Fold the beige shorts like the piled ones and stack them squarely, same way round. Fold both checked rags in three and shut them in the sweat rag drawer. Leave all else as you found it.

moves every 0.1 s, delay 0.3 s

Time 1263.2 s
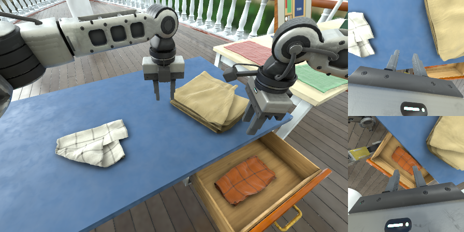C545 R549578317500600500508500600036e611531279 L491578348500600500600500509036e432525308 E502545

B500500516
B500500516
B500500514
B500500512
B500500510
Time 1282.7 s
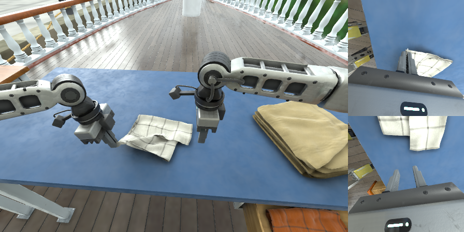C545 R519594321500600500508500600036e587539297 L450605320521598498509500600003e382539276 E502545

R500500500 L500500500
hold
R498500499
R485503495500503499500 L500501500500501498500
R472506491500505499500 L500503500500502496500
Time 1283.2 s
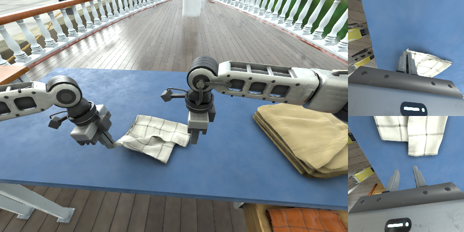C545 R514596322500600500508500600036e583541299 L447605320521598498509500600003e381539275 E502545

R467507490500506500500 L500504500499502496500
R470507491500506500500 L501503500499502496500
R474508492500506500500 L502502501500502495500
R477509494500506500500 L500502501500502495500
R480509495500506501500 L500503500499502495500
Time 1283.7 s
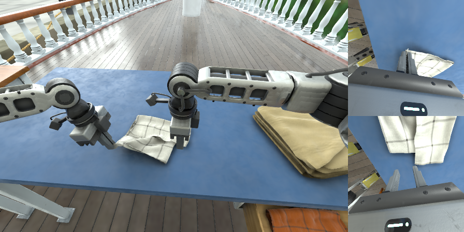C545 R502599318500600500515500599036e574542302 L448606320526597497511500599003e381540274 E502545

R483509497499505501500 L500503500499502496500e499498499
R485511497498504501500 L501503500500502496500
R486512497498504501500 L501502501500502496500
R489512499499505500500 L500503501499502496500
R492511500499504500500 L500503500499502495500
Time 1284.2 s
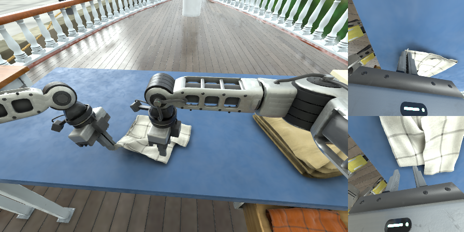C545 R491604315500600498526502597036e563546303 L448608320534594495515500599003e380540273 E502545

R495507499499502501500
L500500500
hold
hold
hold
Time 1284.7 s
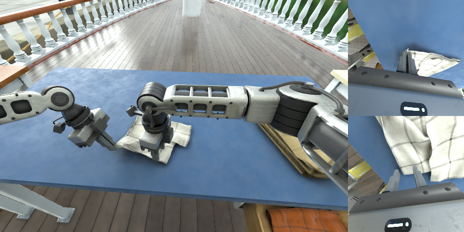C545 R486609315499600496532504595036e558549303 L448609320540591493518500598003e380541272 E502545

hold
R500506498
R501512496
R501514495
R501512497500501500500
R500509499
R500507500
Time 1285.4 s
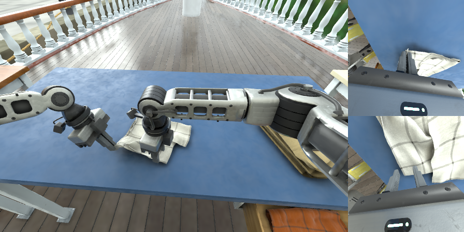C545 R486612314499600496532504595036e558551302 L448609320540591493518500598003e380541272 E502545

R500506500
R500504500
hold
R500501500500500500495
hold
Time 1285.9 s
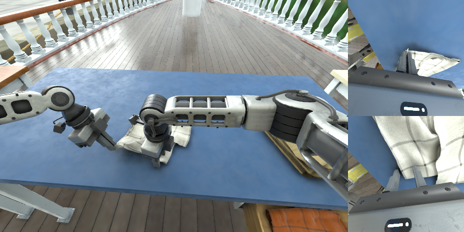C545 R487617313499600496533504594036e558553302 L448609320540591493518500598003e380541272 E502545

R500501499500500500495
hold
hold
hold
R500501500499500500493
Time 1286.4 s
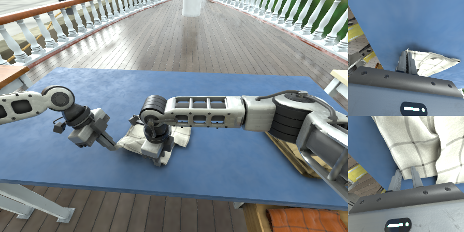C545 R487617313499600497533504594026e558553302 L448609320540591493518500598003e380541272 E502545

hold
hold
R500501500500500500496
hold
hold
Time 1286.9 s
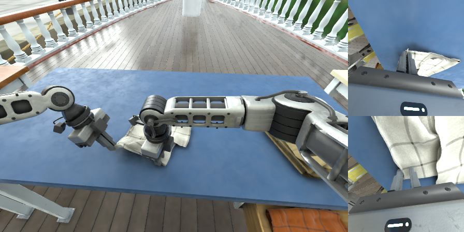C545 R487617313499600496533504594019e558553302 L448609320540591493518500598003e380541272 E502545

R500501500500500500496
hold
R500501500500500500494
R500501500500500500494
hold
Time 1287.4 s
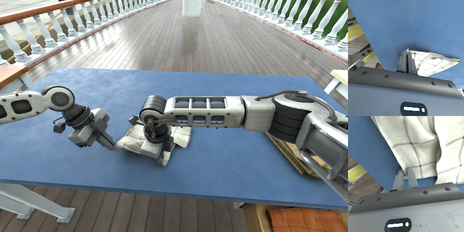C545 R487617313499600496533504594011e558553302 L448609320540591493518500598003e380541272 E502545

hold
hold
R500501499499500500490
hold
hold
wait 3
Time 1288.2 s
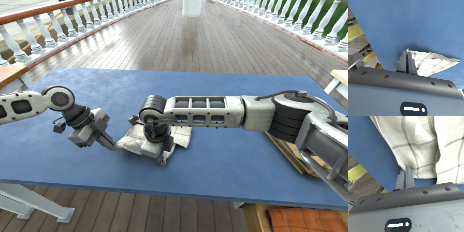C545 R487617313499600496532504594002e557553302 L448609320540591493518500598003e380541272 E502545

R500498500 L500499500500500501500
R500494500 L500497500500500502500
R500490501 L500496500500500502500
R501487501501499501500 L500494500501500503500
R501483502503496502500 L501491501502498505500
R502480504504493503500 L501487502503496506500
R503476507505491503500 L501483503504495507500
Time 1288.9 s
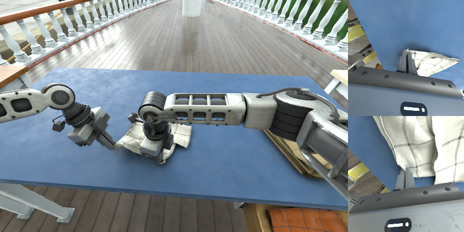C545 R487614313499600496532504595002e558552302 L448608320537592493518500598003e380541272 E502545

R505472510506490503500 L502480504505494508500
R507469513506490504500 L503477505505494508500
R508469514505491504500 L503474506504494507500
R507469514505491503500 L504474507504495507500
R507470514505491503500 L504475507504495507500
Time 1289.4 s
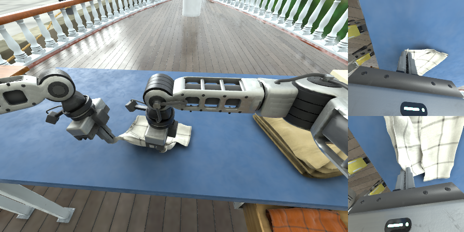C545 R489600317493600505518497598002e563545303 L449599321525597503510495599003e380537273 E502545

R508470515505495501500 L505474508504497505500
R509471515505498500500 L506474510504499502500
R510472516505500499500 L507474513504500500500e507488508
R510472516505501499500 L509472515504500500500e507486509
R511471517505501499500 L510471517505499501500
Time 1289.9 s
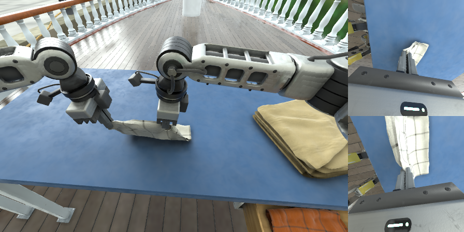C545 R493583325487598513505488599002e570537303 L451584326514598512503487599003e383532279 E502545

R512471518504500499500 L510471518505499501500
R512471518504500499500 L510471519504500501500
R512472518505500499500 L511471520504500500500
R512472517505500499500 L511472519505500500500
R512472517505501499500 L511472518505500501500
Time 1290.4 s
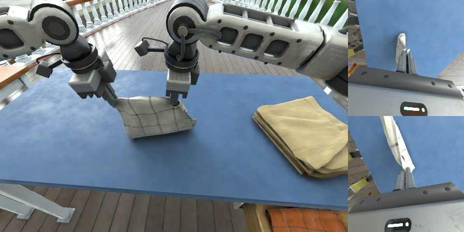C545 R499568334489597521505479598002e573528303 L457569335513597521502479598003e388526284 E502545

R510473516505501499500 L510472518505499501500
R509474516505500499500 L509473517505499501500
R509474515504500499500 L508474515505500500500e512485506
R509474514504500499500 L508475514504500500500
R508475513504500500500 L507475513504500500500
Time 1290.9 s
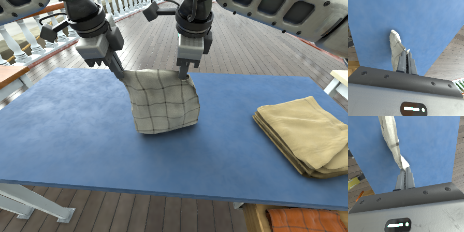C545 R505553343490595530505471595002e575520301 L462553345512595529502471596003e396520291 E502545

R507476513504501500500 L507475513504500500500
R507476513504501500500 L507476513504500500500
R507476512504500499500 L507477512504499500500
R507477512504500499500 L507477512504499500500
R507477512505500500500 L506477512504500500500
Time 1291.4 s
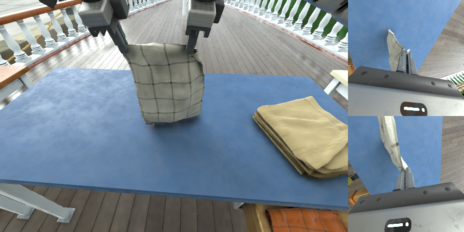C545 R509539351491593537506464593002e574513300 L467539352512593536502464593003e403513294 E502545

R506477511505500500500 L506477512504500500500
R506477511504500500500 L506477511504500500500
R505478511504500500500 L505478510504500500500
R505480509504500500500 L505480510504500500500
R503488505 L503488506
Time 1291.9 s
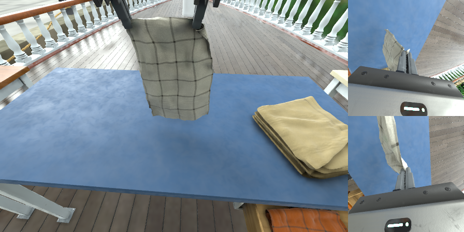C545 R513526357492590544505457590002e573507298 L471526359512590542502457590003e410507297 E502545

R501496502
hold
hold
hold
hold
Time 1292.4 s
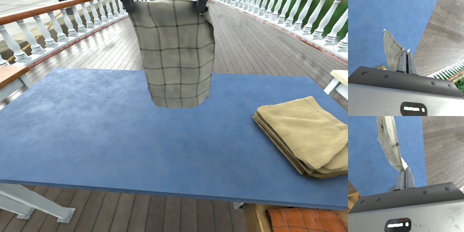C545 R514519361492588547505453588002e571504297 L472519362512588546502454589003e415504298 E502545

hold
hold
hold
hold
hold
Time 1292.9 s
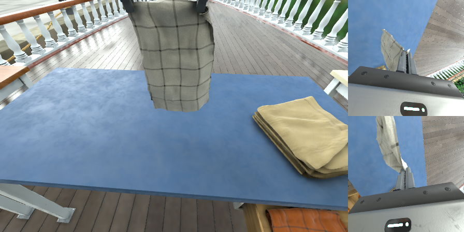C545 R514519361492588547506453588002e571504297 L472519362512588546501454589003e415504297 E502545

hold
hold
hold
hold
hold
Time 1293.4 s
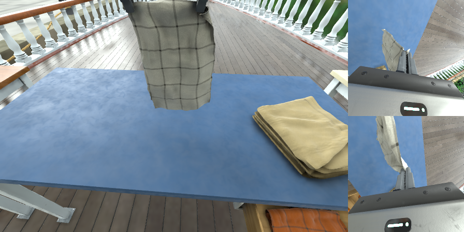C545 R514519361492588547506453588002e571504297 L472519362512588546501454589003e415504297 E502545

hold
hold
hold
hold
hold
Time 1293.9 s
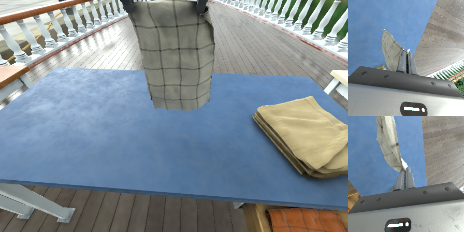C545 R514519361492588547506453588002e571504297 L472519362512588546501454589003e415504297 E502545

hold
hold
hold
hold
hold
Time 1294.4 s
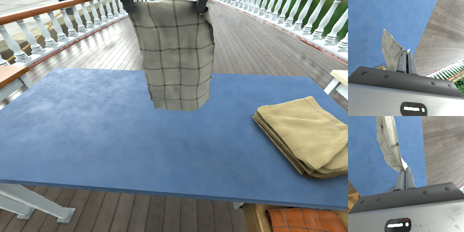C545 R514519361492588547506453588002e571504297 L472519362512588546501454589003e415504297 E502545

hold
hold
hold
hold
hold
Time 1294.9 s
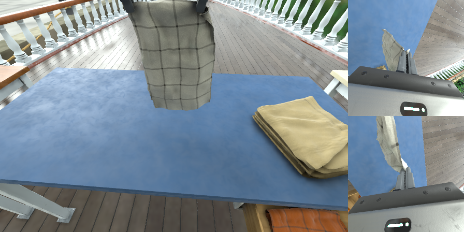C545 R514519361492588547506453588002e571504297 L472519362512588546501454589003e415504297 E502545

hold
hold
hold
hold
hold
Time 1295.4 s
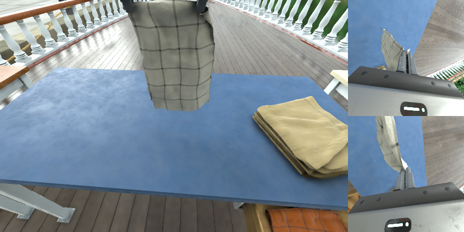C545 R514519361492588547506453588002e571504297 L472519362512588546501454589003e415504297 E502545

R500509503 L500508503e497501498
R500518505 L500517505500499499500
R501521505 L499521505
R501520503499500500500 L500521503
R500519501 L500520501
R500520500499500500500 L499519500499500500500
R500519497 L499519497
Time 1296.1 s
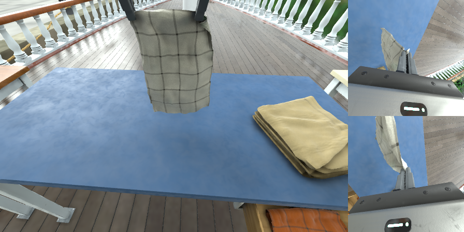C545 R515525362492588547506453588002e573507298 L472525364512588546500454589003e413506298 E502545

R500519493499500500500 L500519493499500500500
R500518487498500500500 L500518488498500500500
R500518483 L499518484
R500518482499500500500 L499518481498500500500
R499518481498500500500 L499518481
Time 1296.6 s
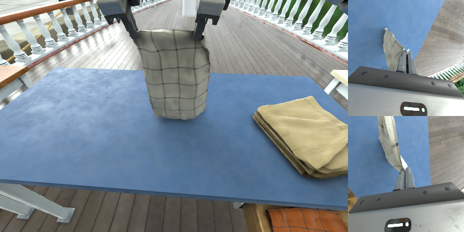C545 R514536361492589545506455589002e576512299 L472536362512589545500455589003e410511298 E502545

R499519481 L499519481498500501500e490504495
R499519482498500500500 L499520482497500501500
R500519482497500500500 L500518481497500500500
R500519481497500500500 L500519480
R499519479497500500500 L499519480498500500500
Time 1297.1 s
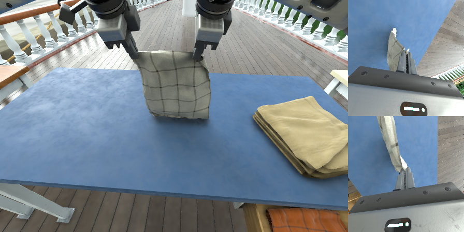C545 R514546351492590543506458590002e581517298 L472546353512590542500458591003e404515296 E502545

R499519479 L499519480497501500500
R500519479498500500500 L499519480497501500500
R500519479497500500500 L499520479497500500500
R499519480497499500500 L499520479
R499519480 L499519479498500501500
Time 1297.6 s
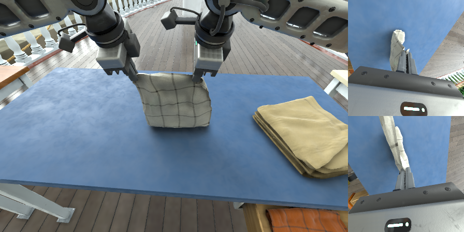C545 R514557340491592539506462592002e585522298 L471557342512592538501462592003e399519293 E502545

R499519480498500500500 L499519480497500501500
R499519479497500500500 L500519480497500500500
R499520479497500500500 L500520479497500500500e496505497
R499520479497500500500 L499520479497500500500e494505496
R500519479497500500500 L499519479497500500500e496507497
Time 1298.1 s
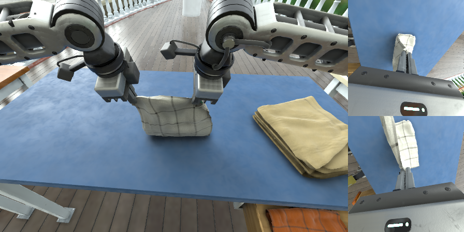C545 R513567329491593535505466594002e588527297 L471567330511593534501466594003e396524291 E502545

R500519480497500500500 L499519479497501500500e496508497
R499519480497500500500 L500519480497501500500e498506498
R499518481497500500500 L499518481497500500500e498507498
R499518482497499500500 L499517482497500500500
R500517483496499500500e501506499 L499517483497500500500
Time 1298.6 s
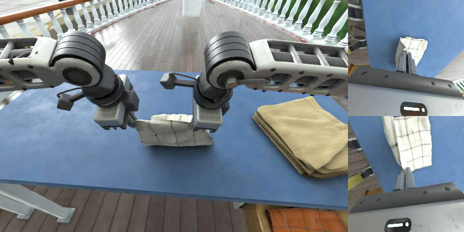C545 R513578317491595529505471596002e590533296 L471578319512595529502471596003e393528290 E502545

R500515484496500500500 L500516484496500500500
R499514485496500500500 L500514485495500500500
R499514486495500500500 L499514486495500501500
R500513486495500500500 L499514487496501501500
R500512487495499501500 L500513487496501500500
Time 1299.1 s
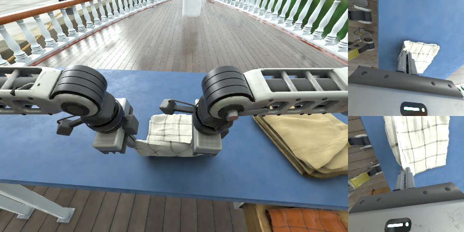C545 R513588307491597523505477597002e590537296 L470588309512597523502476597003e392532289 E502545

R500511489496499501500 L500510489495500500500
R500507494497500500500 L500506494
hold
hold
L500500500
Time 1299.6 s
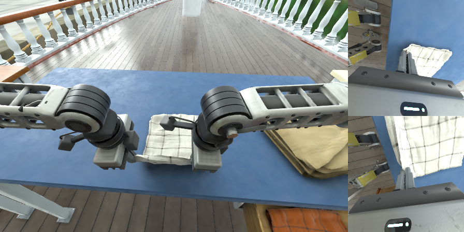C545 R512595300490598515504485599002e590541295 L470595302511598515502485599003e392535289 E502545

hold
R500500501 L500500501
R503501507 L502501507
R506502514 L505502514
R507503518 L507503518
R506504519 L506504519
R505506519 L505506519
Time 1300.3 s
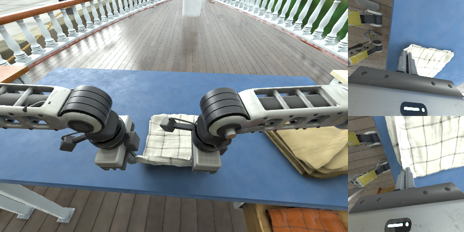C545 R513596301490599514504486599002e590542295 L471596303511598514502486599003e393536289 E502545

R505508520499500500500 L505508521499500500500
R505511522 L505511522
R505513522499500500500 L504513522499500500500
R504513521498500500500 L503514521498500500500
R503513519 L503514519e509503506
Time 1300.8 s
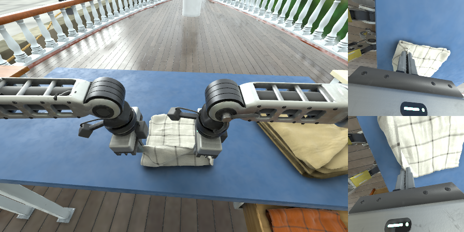C545 R516598311490599513505487599002e593543294 L474599313511599513502487599003e397537293 E502545

R502514517499500500500 L502513517499500500500
R502513516 L501512516
R502513515 L501513514
R501514513499500500500 L501514513500500500500
R501514512 L501514512499500500500
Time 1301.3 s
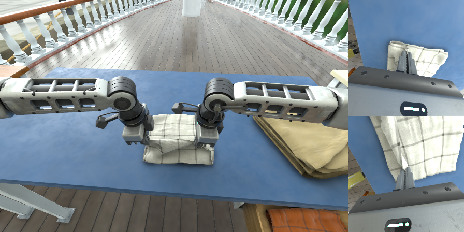C545 R518606323490599510505490599002e591546294 L476606324511599510502490599003e402540296 E502545

R501513510 L501513511
R501508506 L501508506
hold
hold
hold
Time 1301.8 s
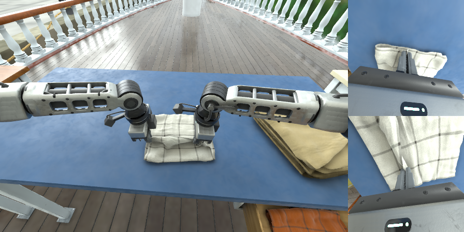C545 R519613330490599509505491599002e589549294 L476614332511599509502491600003e406544298 E502545

R501501499 L499501502501500500500
R502503498501500500513 L498503504502500500512
R502503498502500500500
R501501498501500500519 L499501501501500500515
R501500499501500500500
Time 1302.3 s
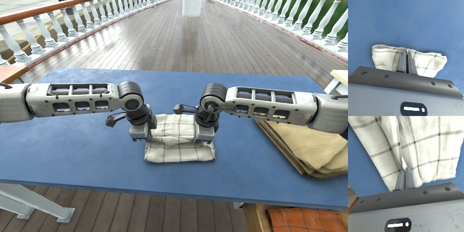C545 R519614330490599510505491599002e589549294 L476615332511599510502490599004e406544298 E502545

R501500499501500500514 L500501499501500500514
hold
hold
hold
hold
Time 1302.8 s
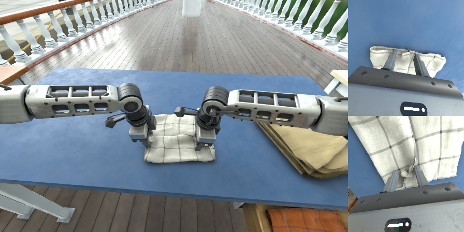C545 R520615329490599512505488599043e590549293 L476615333511599512502488599043e406545297 E502545

R500501502 L500500502
R500502504 L500501504
R500502506 L500501506
R501501508 L500500507
R504500509 L500500509
R508500510 L500500511
R512500512 L500501512
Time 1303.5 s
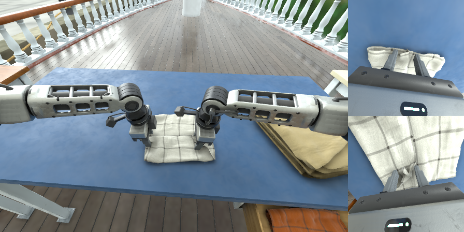C545 R520616331490599512505488599043e589550294 L476616334511599512503488599043e406545298 E502545

R514500513 L500501512
R516500513 L500500512
R518501513 L500500512
R517501513 L500500511
R514499513 L501499510
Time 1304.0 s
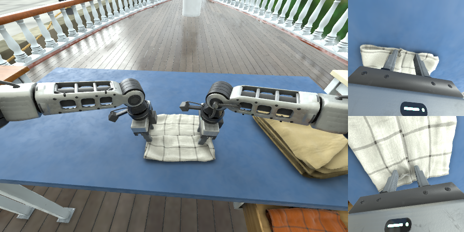C545 R524616337490599512504488599043e591549293 L476616340511599512502488599043e409545299 E502545

R510493511 L501494510
R507486509501500500496 L501487509501500500496
R504477508 L501478508e501486503
R502473506 L501473507
R501482504 L501482504
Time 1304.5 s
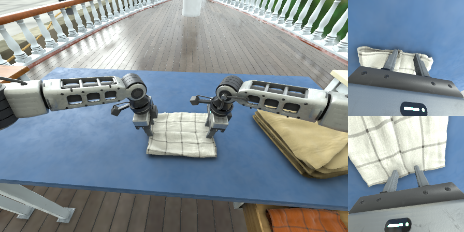C545 R533615343490599512505488599043e593548292 L476615346511599512503488599043e412545300 E502545

R500494501 L500494501
hold
L500500500
hold
hold
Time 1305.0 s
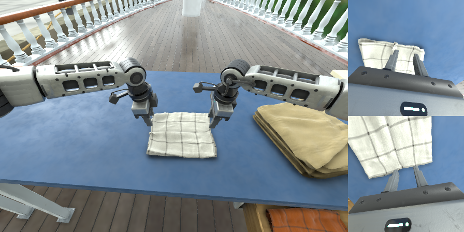C545 R534605346490599513505488599039e594544292 L476605349511599513502487599039e412540301 E502545

R500502515498500499500 L504501512498500501500
R499503529497500498500 L508503524497500502500
R499505532497500498500 L509505527497501502500
R500506528497500498497 L507506523497501502497
R499506522497500498500 L506506519497500503500
R499508518498500498500 L505508515497500503500
R500511514498500499500 L504510512498500501500
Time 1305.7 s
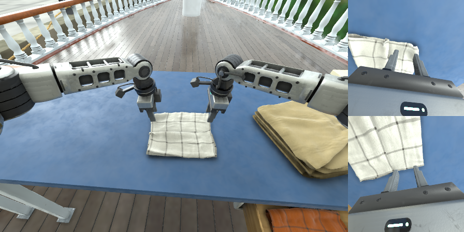C545 R534606356492599509504491600039e585544297 L479607357509599509503491600039e421541305 E502545

R500513511498500500500 L503513509499500500500
R500515508499500500500 L502516507499500500500
R500516505499500499500 L501516505498500501500
R500511503 L501510502
R500504501500500500500
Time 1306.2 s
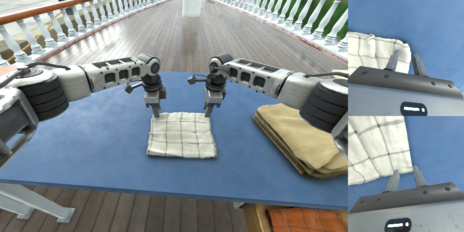C545 R533612365494600504504497600036e572546301 L482612365506600503504496600036e435544307 E502545

hold
hold
R500502500 L500502500
R500504500 L500504500
R500504500 L500505500
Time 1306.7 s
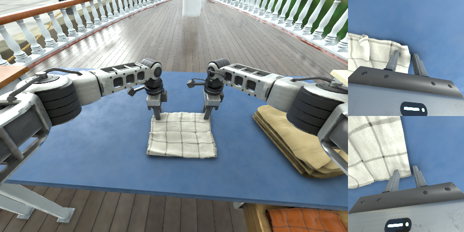C545 R533616367495600503504498600036e568548302 L482616366505600502504498600036e439547307 E502545

R500503501
L500503500
R500503500
hold
R500503500500500500494 L500503500500500500494
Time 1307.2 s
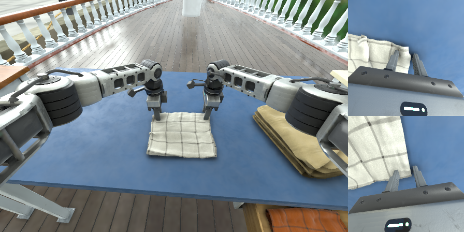C545 R533617367495600503504498600037e567549302 L482617366505600502504498600036e440547307 E502545

hold
hold
hold
R500503501500500500494 L500503501500500500494
hold
hold
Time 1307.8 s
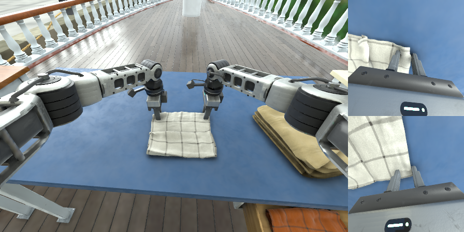C545 R533617367495600502504498600030e567549302 L482617366505600502504498600030e440547307 E502545

hold
R500503500501500500495 L500503500501500499495
hold
R501503501500500500500 L500503500500500500500
hold
